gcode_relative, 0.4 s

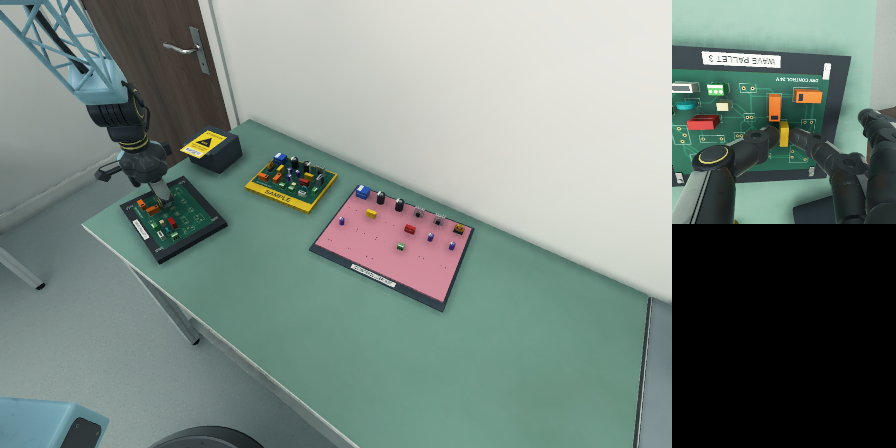R 710 99 41, 7 8 -99, 70 71 10, 9, tips 0 -17 176, 30 95 176, 0 15 178, -30 95 176. Camera 96 -399 674, 66 4 -75, 7 -100 1

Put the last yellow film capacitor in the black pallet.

G91 G1 X-0.4 Y-9.5 Z40.4 A-0.3 B-0.5 C-2.5 S33.2
M100 (thumb) 0.0 -10.9 0.0
M100 (index) 0.0 20.9 -12.0
M100 (middle) 0.0 11.8 0.0
M100 (ring) 0.0 20.3 -12.0
